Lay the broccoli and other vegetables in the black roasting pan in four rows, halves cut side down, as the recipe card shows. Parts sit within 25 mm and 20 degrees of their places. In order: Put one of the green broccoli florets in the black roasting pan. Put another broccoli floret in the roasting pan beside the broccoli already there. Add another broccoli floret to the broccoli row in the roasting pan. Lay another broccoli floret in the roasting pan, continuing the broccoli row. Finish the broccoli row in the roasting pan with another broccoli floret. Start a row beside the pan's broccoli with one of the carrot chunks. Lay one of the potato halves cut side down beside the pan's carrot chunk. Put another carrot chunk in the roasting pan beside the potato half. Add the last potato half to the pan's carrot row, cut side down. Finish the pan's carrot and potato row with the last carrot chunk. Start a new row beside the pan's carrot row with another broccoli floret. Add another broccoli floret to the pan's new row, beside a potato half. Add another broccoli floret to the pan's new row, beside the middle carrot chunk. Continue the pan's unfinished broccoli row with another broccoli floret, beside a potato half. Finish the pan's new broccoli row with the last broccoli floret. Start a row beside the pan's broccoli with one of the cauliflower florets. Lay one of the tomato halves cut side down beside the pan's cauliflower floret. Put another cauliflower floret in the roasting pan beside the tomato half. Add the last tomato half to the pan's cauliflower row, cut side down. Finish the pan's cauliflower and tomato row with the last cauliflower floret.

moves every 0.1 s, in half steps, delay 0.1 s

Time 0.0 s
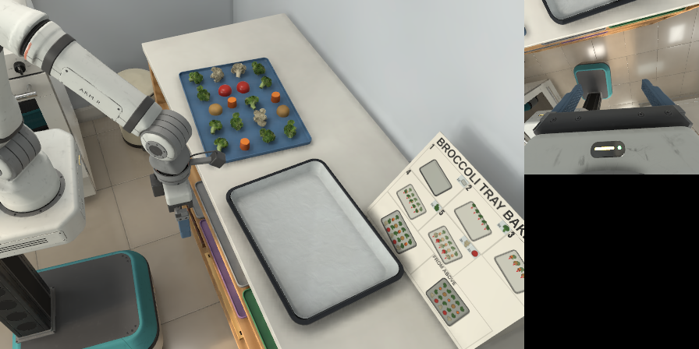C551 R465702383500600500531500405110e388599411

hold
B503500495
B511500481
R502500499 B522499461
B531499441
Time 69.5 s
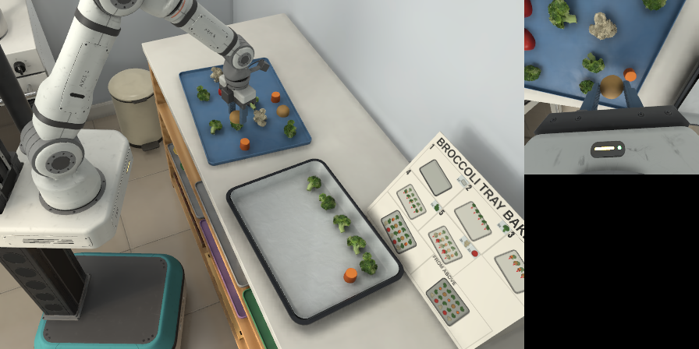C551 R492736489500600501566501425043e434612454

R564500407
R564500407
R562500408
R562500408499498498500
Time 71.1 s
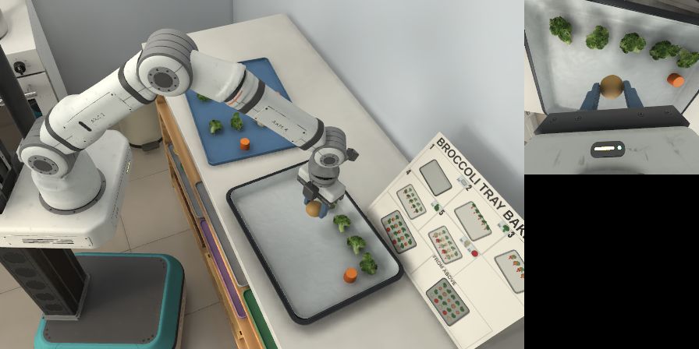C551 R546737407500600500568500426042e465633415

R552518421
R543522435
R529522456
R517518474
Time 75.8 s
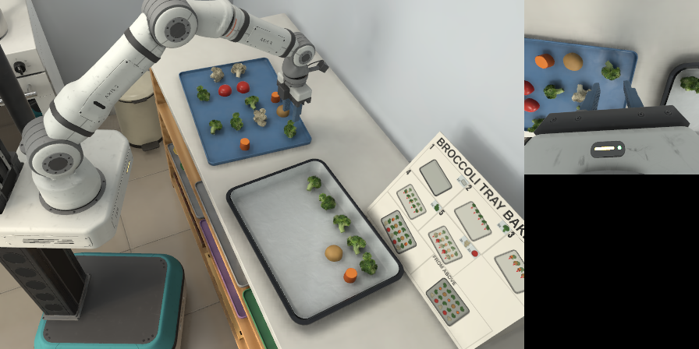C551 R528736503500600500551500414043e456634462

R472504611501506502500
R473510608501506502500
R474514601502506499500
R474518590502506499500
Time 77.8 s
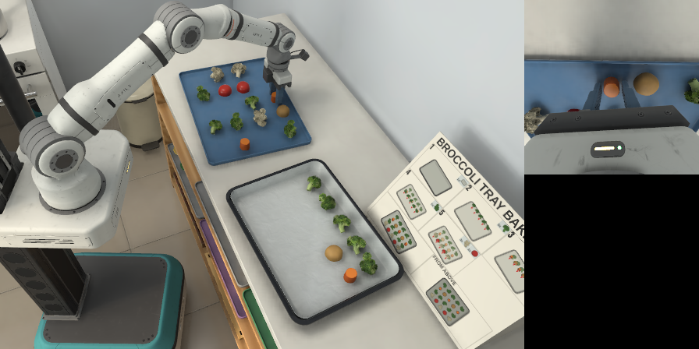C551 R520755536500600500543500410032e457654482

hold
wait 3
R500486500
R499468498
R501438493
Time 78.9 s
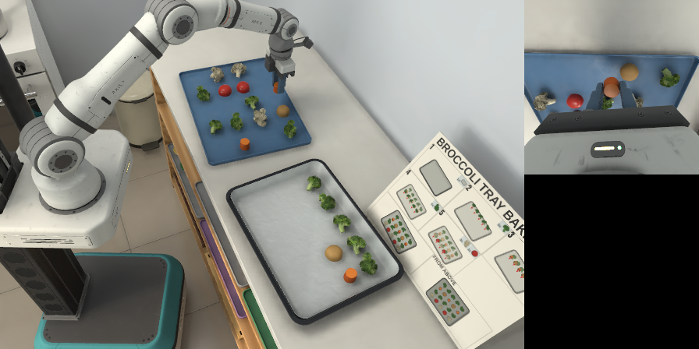C551 R522738526500600500544500410029e454641474

R525482391
R525492391
R525498391
R525500391500498500500
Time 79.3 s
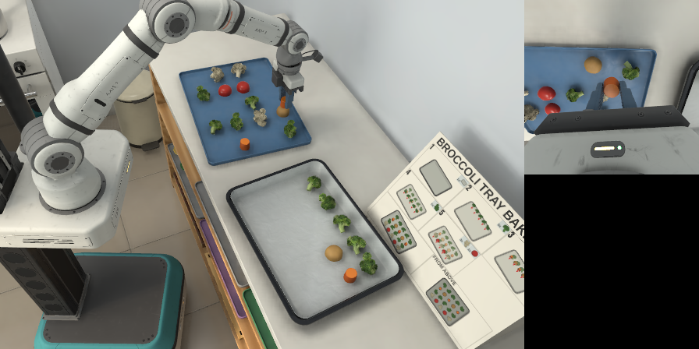C551 R527735503500600500544500410029e456633462

R525500391
R526498388
R526500388
R525500391
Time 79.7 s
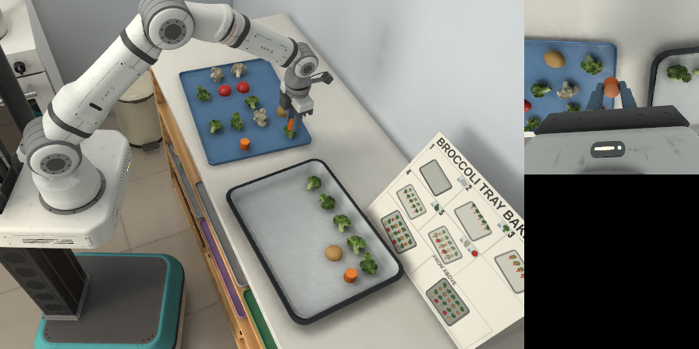C551 R532735482500600501545501411029e457630453

R525500391
R525498391498498501500
R524498389
R524500389
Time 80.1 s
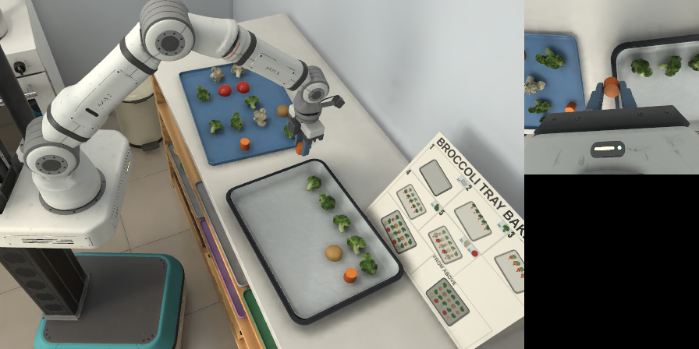C551 R537735459500600501546501411029e459628441

R525500391
R525502391
R525504391499498498500
R525508391
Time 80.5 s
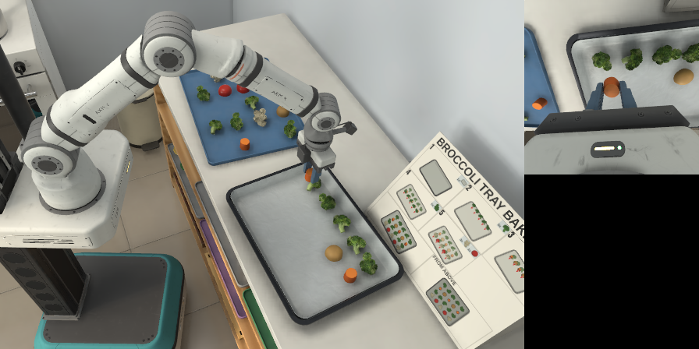C551 R542736435499600500546501411029e462629430

R524512393
R522518405
R517522420
R512522445
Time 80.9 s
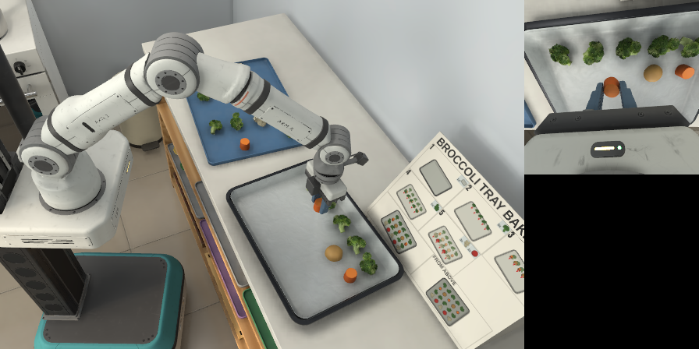C551 R547739414500600501546501411029e466633419

R507518469
R504510488
hold
hold
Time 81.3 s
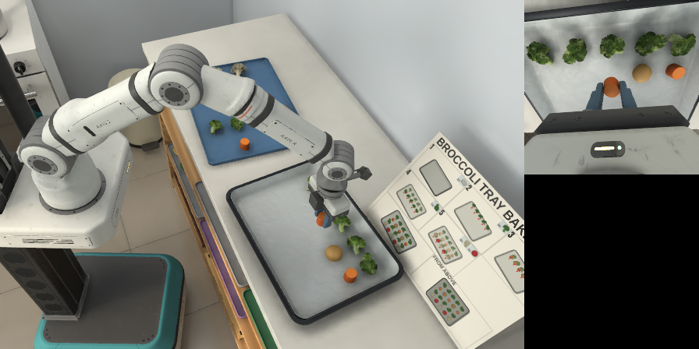C551 R548742408500600500546500411029e468636415

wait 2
R493502499
R488506496
R490520496
R492536497
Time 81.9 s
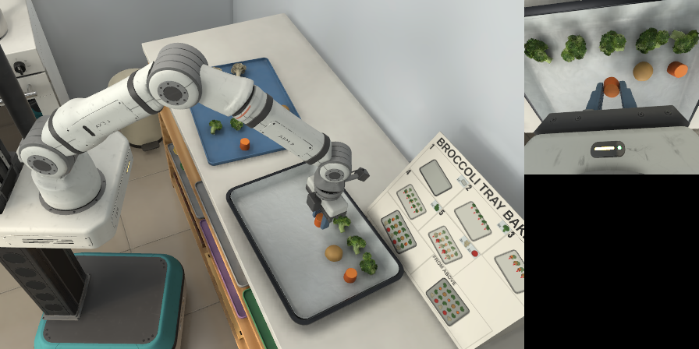C551 R547743407500600500546500411029e468635415

R495548498
R497548499
R500536500
R500524500500500500510
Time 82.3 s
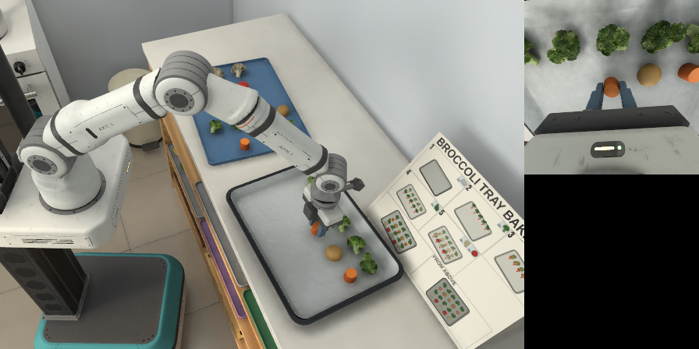C551 R546754407500600500546500411029e471640414

R500512500500500500509
hold
R500502500
hold
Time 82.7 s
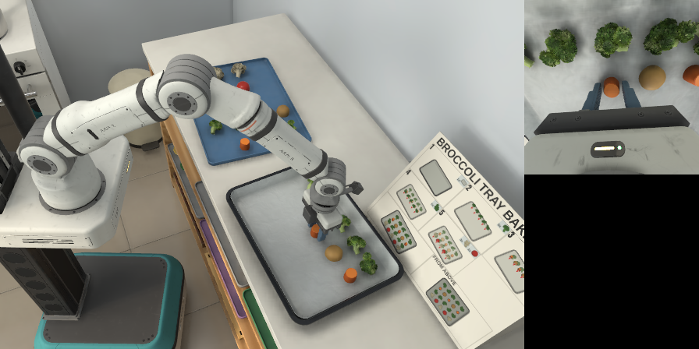C551 R546755407500600500546500411038e471641414

hold
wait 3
R500486500
R500468500
R499444507
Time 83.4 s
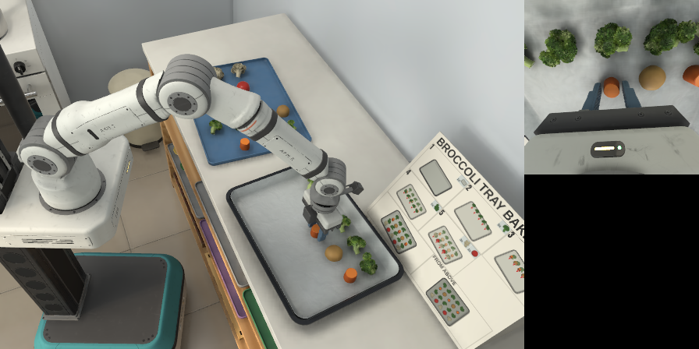C551 R546754407500600500546500411038e471640414

R495426519
R488430550
R486446581500500500519
R482468600
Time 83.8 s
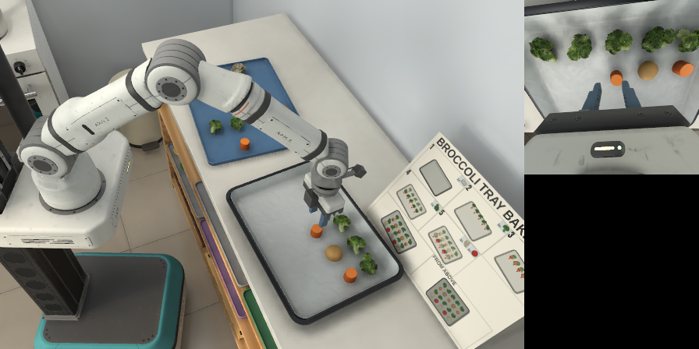C551 R545741412500600500546500411038e466633417

R482484604
R480494605
R481496607
R481498607500502500500
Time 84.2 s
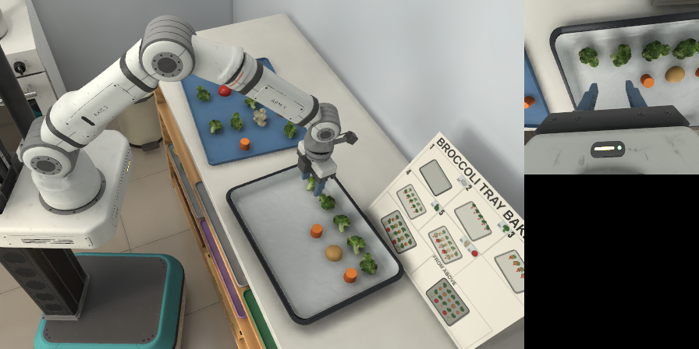C551 R541737433500600500546500411056e462629428

R481500607
R481500607
R480500605
R480500605
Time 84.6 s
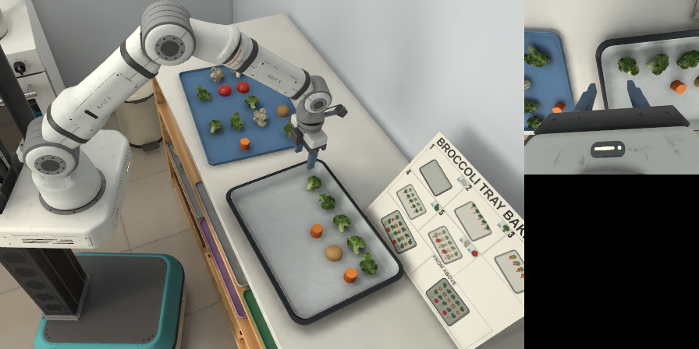C551 R537736456500600499546499411057e460628439

R481500607
R481500607503502501500
R478500606
R480500605
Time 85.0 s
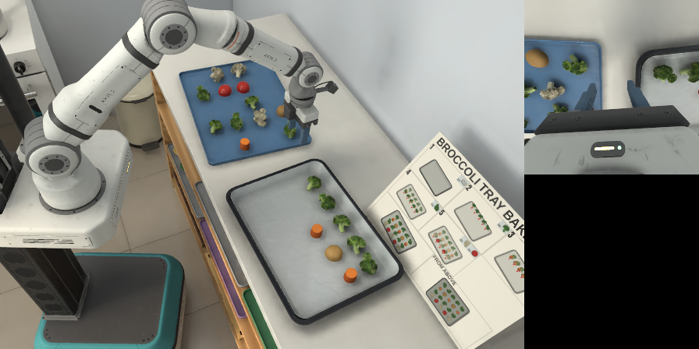C551 R533737479500600500545500411057e459630450

R481504607500500500500
R481506607
R479510603
R482514594
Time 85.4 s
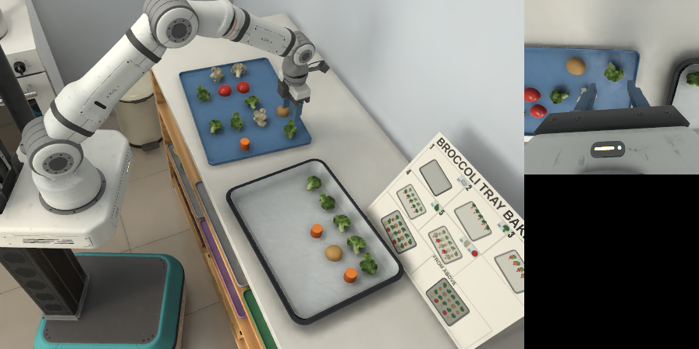C551 R529737502500600500545500410057e457635462

R486520581500502500500
R491520558
R493516535
R496510517
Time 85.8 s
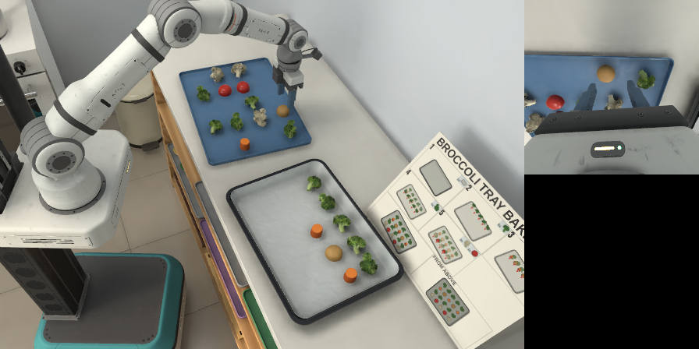C551 R526741519500600499544499410057e457642471

R499506507
hold
hold
hold
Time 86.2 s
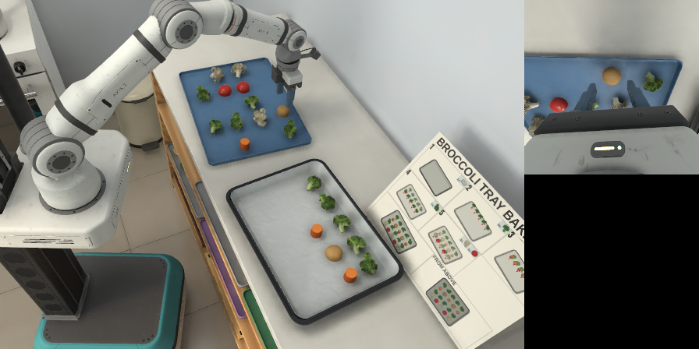C551 R526743521500600500544500410057e458644473

R500520500
R500540500
R500552500
R500546500
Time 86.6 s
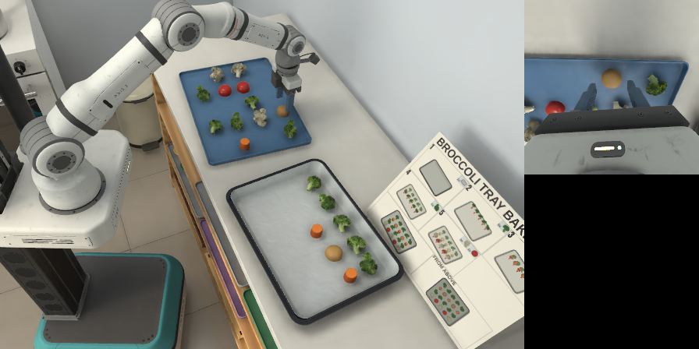C551 R526748521500600500544500410057e459646473

R497536499
R500524500502500499481
R500514500
R500506500
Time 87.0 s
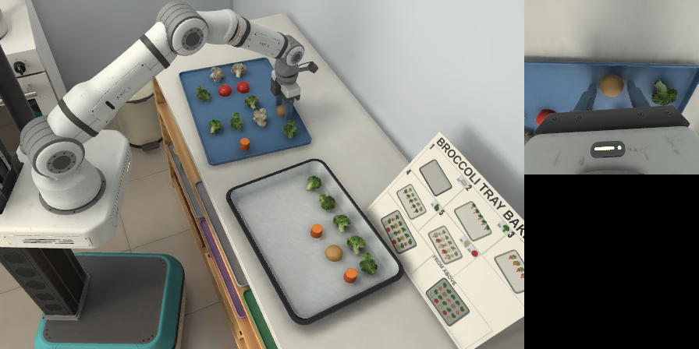C551 R526755521500600500544500410057e460649475

hold
hold
hold
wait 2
R499486498
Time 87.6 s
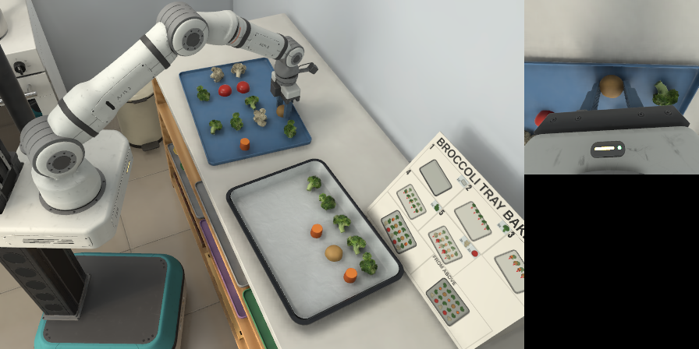C551 R526756521500600500544500410043e460650475

R499470498
R500444494
R500426485
R506426457
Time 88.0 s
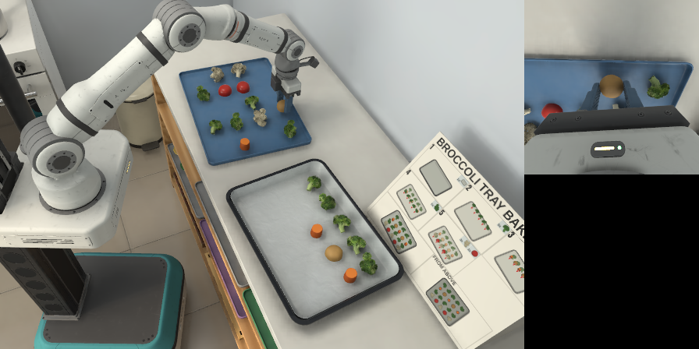C551 R526745520500600500544500410043e458644472

R509440427
R512462407
R512478398
R514490395498498501500
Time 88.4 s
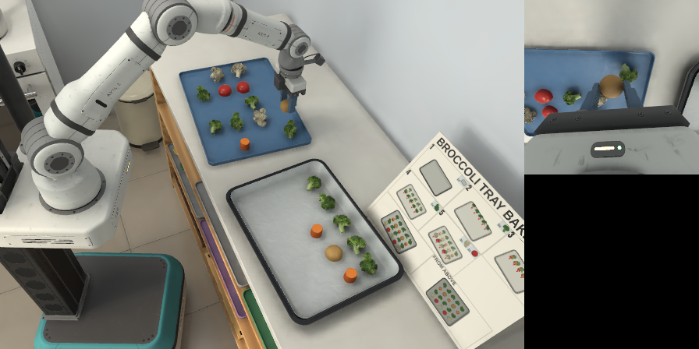C551 R528736502500600501544501410043e456633461

R514496395
R513498393
R513498393
R513498393
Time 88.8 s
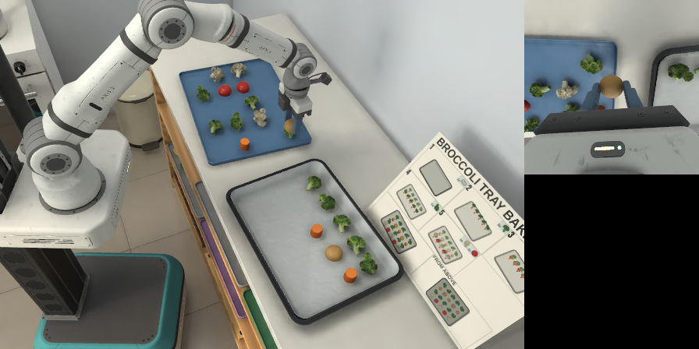C551 R530736482500600500545500411042e457629453

R514500395
R514500395500498500500
R513500393
R513502393
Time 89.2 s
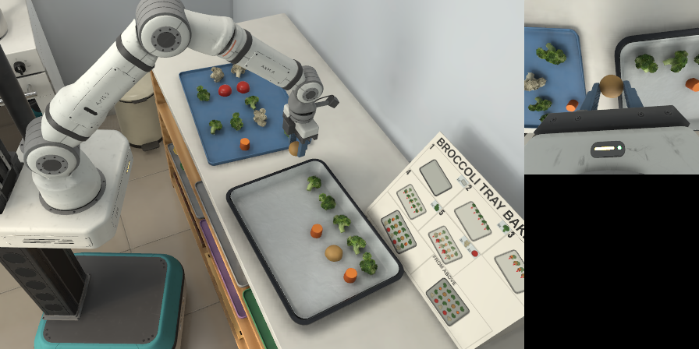C551 R533736459500600501545501411042e457626442

R514506395
R514510395497498499500
R512514398
R510518412
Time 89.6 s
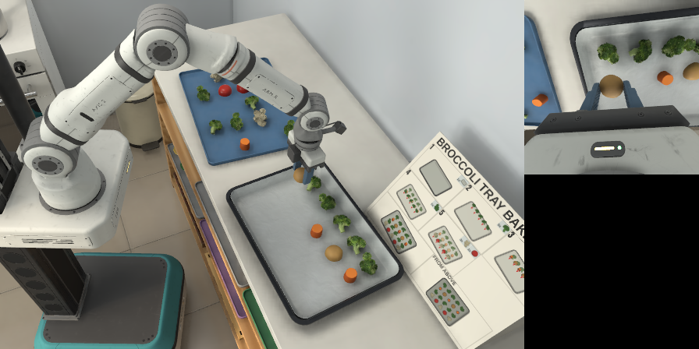C551 R536738437500600500546500411042e459626431

R508520430
R506520452
R504516472
R502510488
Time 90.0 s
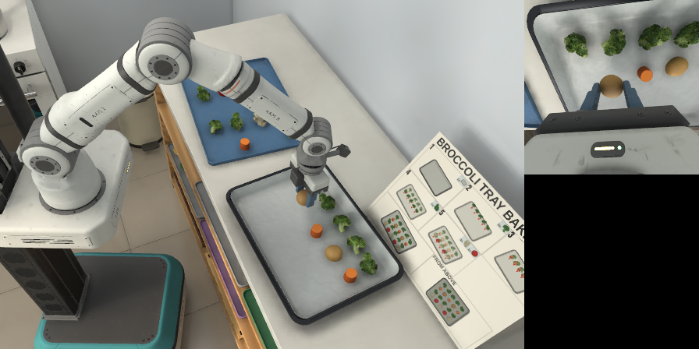C551 R537742423500600500546500411042e462628423

hold
hold
hold
R498520501
R498540501
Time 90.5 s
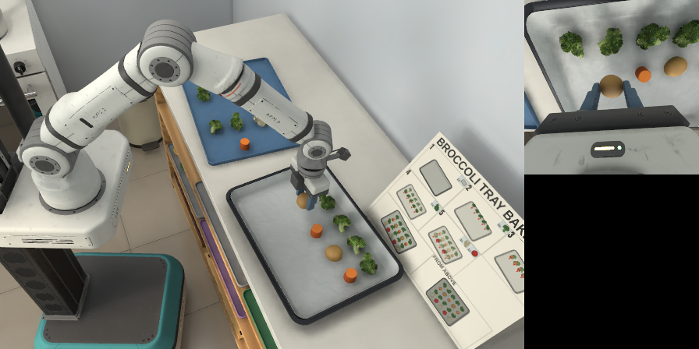C551 R538743423500600500546500411042e462629423

R500552500
R503548501
R500536500
R500524500500500500510
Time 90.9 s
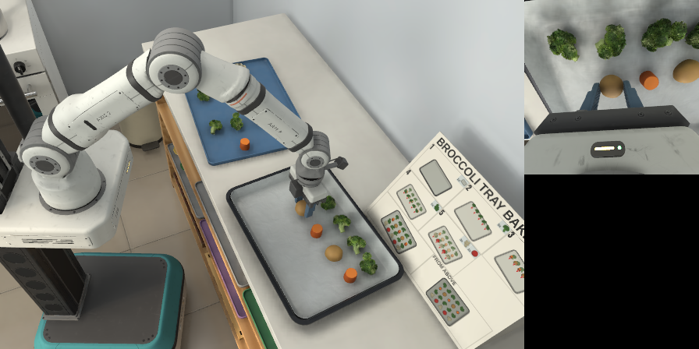C551 R538753423500600500546500411042e467634423

R500512500500500500508
R500506500
hold
hold
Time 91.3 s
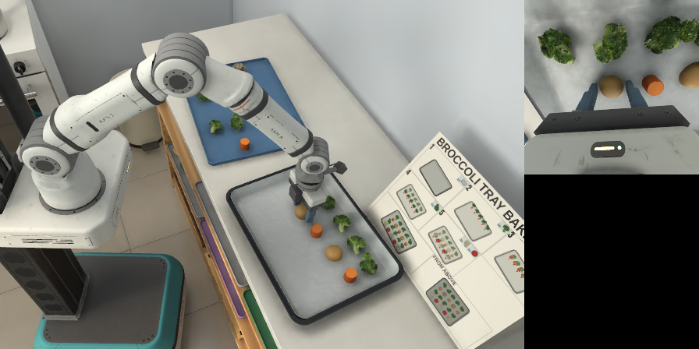C551 R537756423500600500546500411050e468635423

hold
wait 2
R500486500
R498468501
R496440506
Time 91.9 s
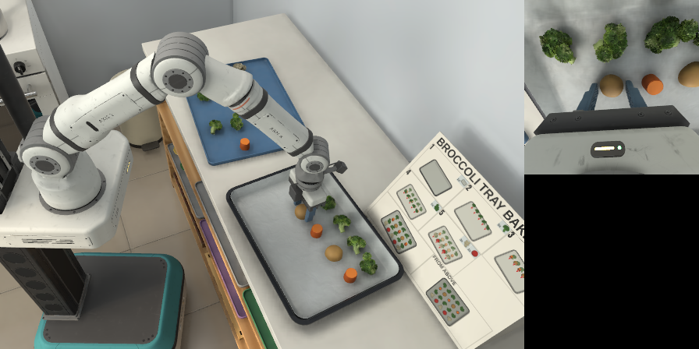C551 R537754423500600500546500411050e468635423

R489422515500498500500
R469428541500492500500
R452446567500486500493
R441466584500478500500
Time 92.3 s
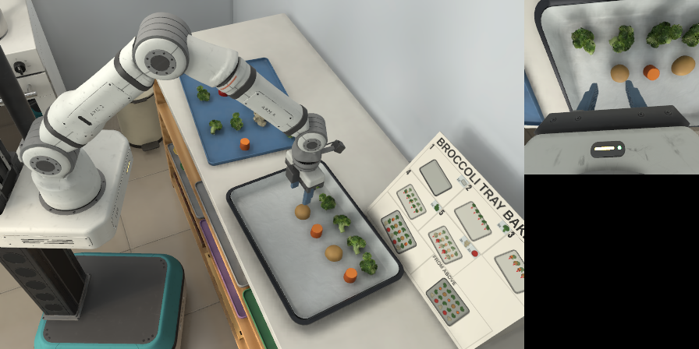C551 R532739431500600500551500414049e457624427

R438482588500470500500
R437494588501468502500
R437498590501468502500
R435500591500466500500
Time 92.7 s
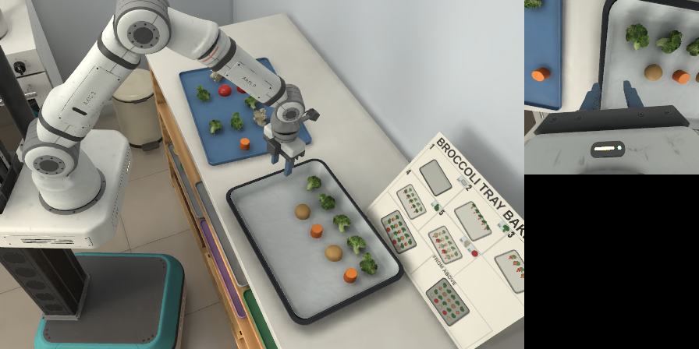C551 R520737448500600500567500426043e451618433

R435502589500466500500
R437504588503466501500
R438510588503468501500
R442516582500468500500
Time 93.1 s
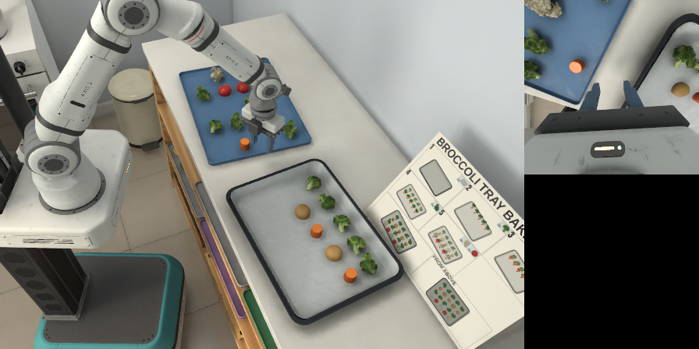C551 R505738469500600500585500447043e442614444

R449520570500468500500
R466520550501474502500
R480518530501480502500
R491512515502488499500
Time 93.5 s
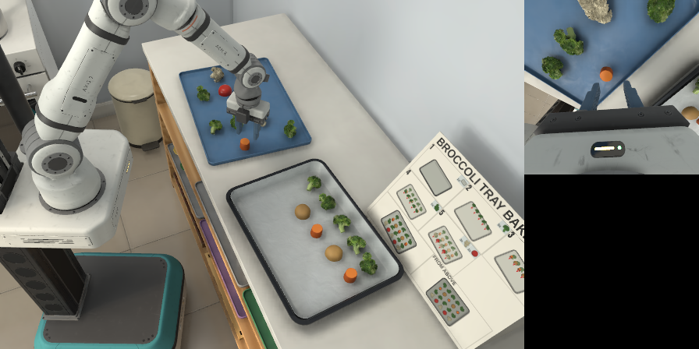C551 R497742480500600500594500465043e441615451

R494506507502494499500
R497502503
hold
hold
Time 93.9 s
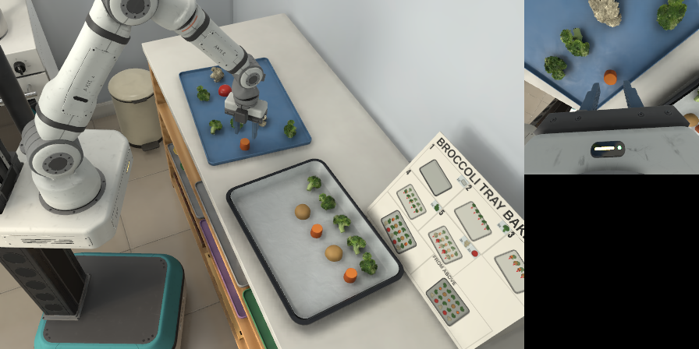C551 R496743481500600500594500467043e441615451

hold
R497518499
R496538502
R497550503
R498546501
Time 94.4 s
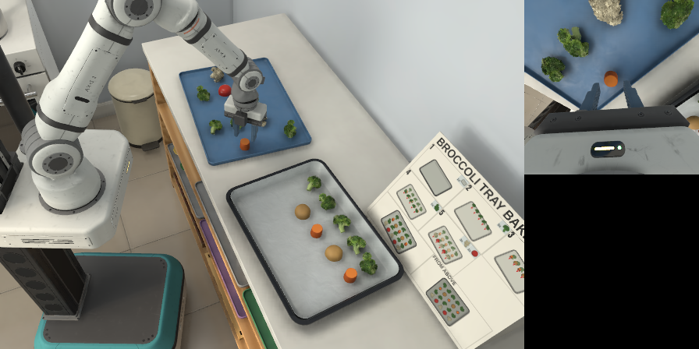C551 R496747481500600500594500467043e443617452

R497536499
R500522500500500500482
R500512500
hold
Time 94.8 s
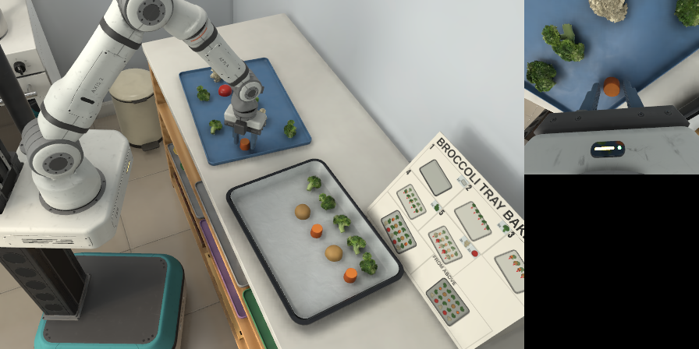C551 R496755482500600500594500467037e447621455

R500502500
hold
hold
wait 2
R500488500
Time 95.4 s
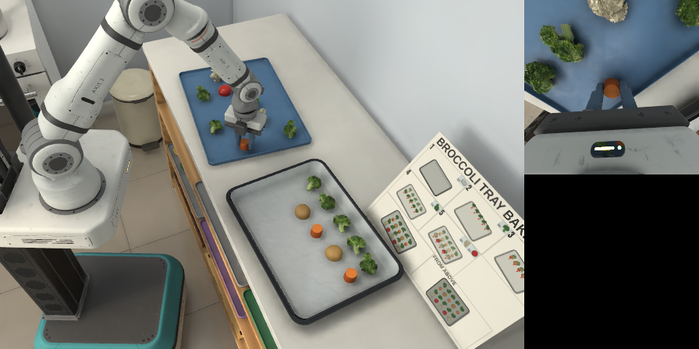C551 R496755482500600500594500467029e447621455

R500470500
R502442495
R507424486
R526426463
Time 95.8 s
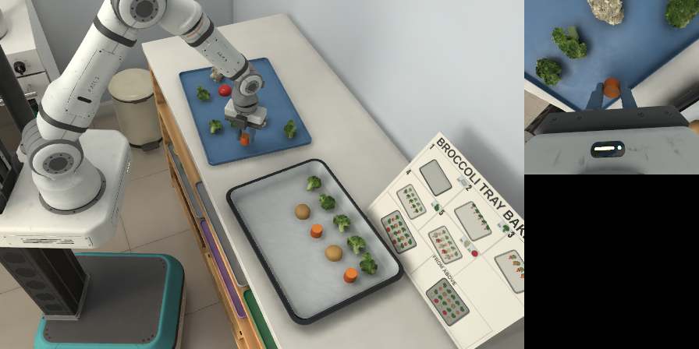C551 R496747481500600500594500467029e444618453

R547442440
R562462423498498501500
R566480417
R565492415500498500500
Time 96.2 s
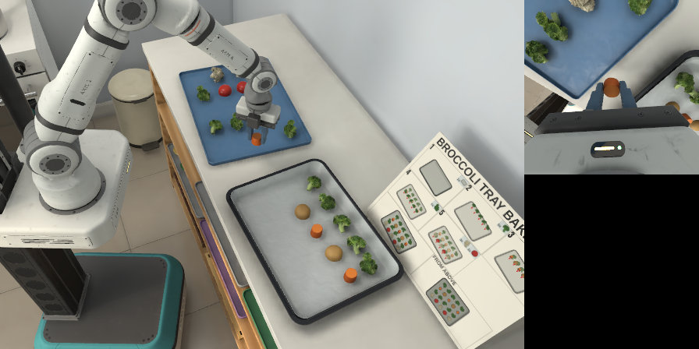C551 R508735466500600500595500468029e443614442

R565500415
R567506415499498498500
R564512418
R556520430499498498500
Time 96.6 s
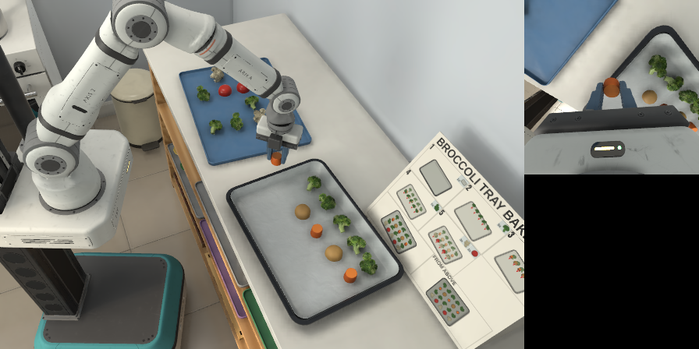C551 R520736450500600500595501469029e449617436

R544524443
R528524463
R515518479
R507510491
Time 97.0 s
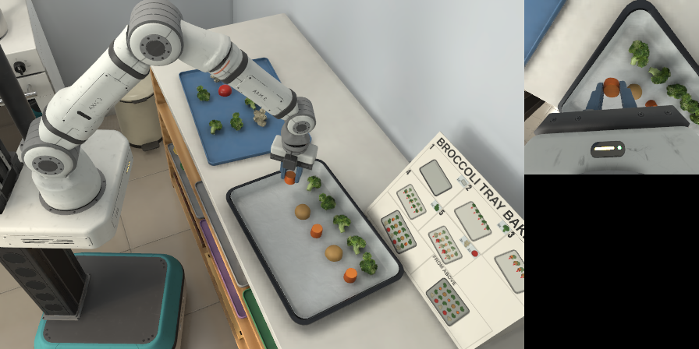C551 R529741439500600500595500470029e457624431

hold
hold
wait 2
R503502503
R509508505
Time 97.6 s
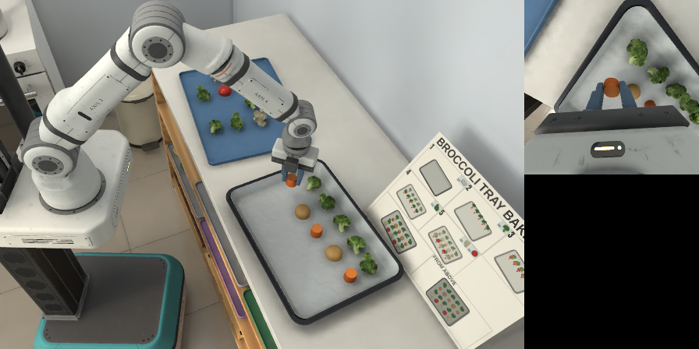C551 R529742439500600500595500470029e457624431

R510522504
R508536503
R505546502
R503548501
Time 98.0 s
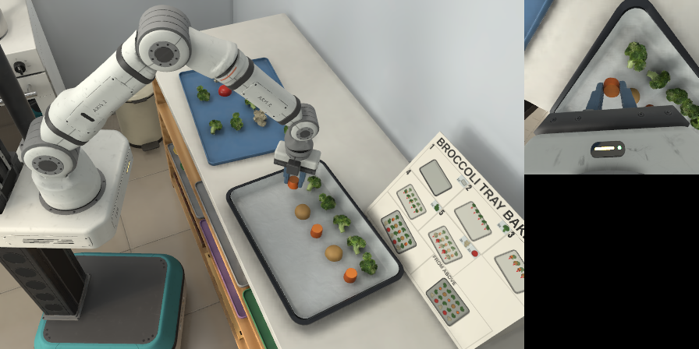C551 R531748439500600500595500470029e462629431

R500538500
R497524499500500500510
R497510499500500500508
R500504500
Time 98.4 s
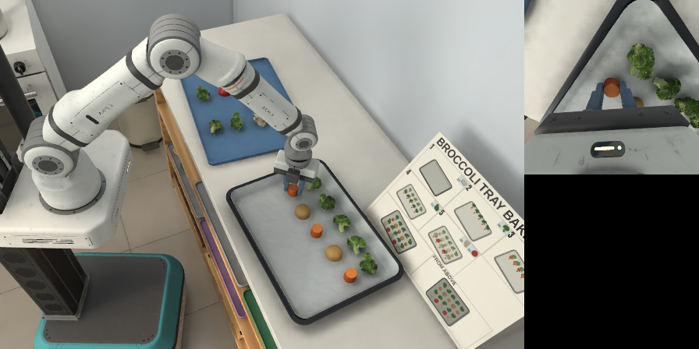C551 R531755440500600500595500470036e464632432

hold
hold
hold
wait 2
R500484500
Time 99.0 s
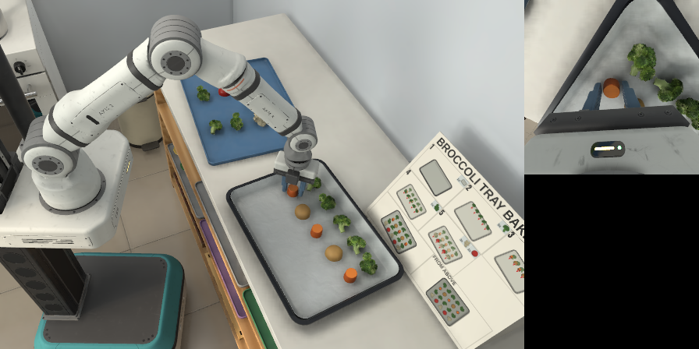C551 R531755440500600500595500470037e464632432

R498466501
R493440509
R483424522
R466430548
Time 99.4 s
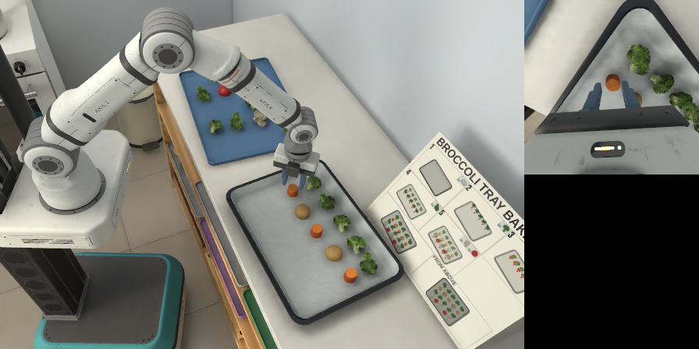C551 R530744442500600500595500470037e459625432

R448450575500502500520
R440472591498504501500
R437486595501506502500
R435496595501506502500
